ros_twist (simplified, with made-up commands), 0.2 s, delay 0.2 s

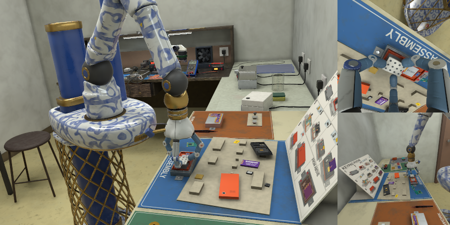R 432 39 34, -1 0 -100, -52 85 0, 38, tips 0 -26 132, 24 13 132, -24 13 132. Base. Camera 1035 -498 474, -73 61 -32, 66 74 -10

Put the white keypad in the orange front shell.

twist: {linear: {x: 0.002, y: -0.005, z: -0.021}, angular: {x: 0.00, y: 0.00, z: 0.00}}
gripper: {position: 0.024}
thumb: {thumb_x: 0.000, thumb_y: 0.000, thumb_z: 0.000}
index: {index_x: 0.000, index_y: 0.000, index_z: 0.000}
middle: {middle_x: 0.000, middle_y: 0.000, middle_z: 0.000}
cmd_vel: {linear: {x: 0.000, y: 0.000}, angular: {z: 0.00}}
